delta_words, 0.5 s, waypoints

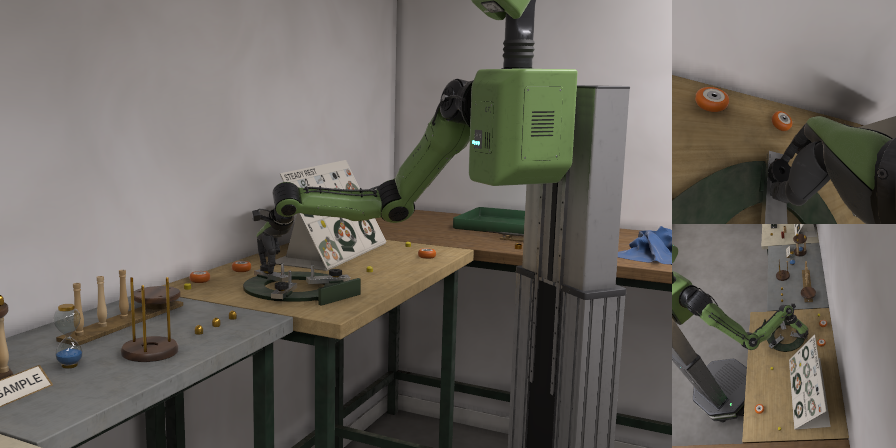R -180 500 2057, 0 100 0, -42 0 91, 17, tips 15 24 124, 15 67 125, 6 44 66, -10 41 58. Base. Camera 537, 0 18 98, 100 -1 0

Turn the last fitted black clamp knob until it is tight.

R right 0 tipaway 0 open 79t500466499i508535500m500562560r500499508 B500500500
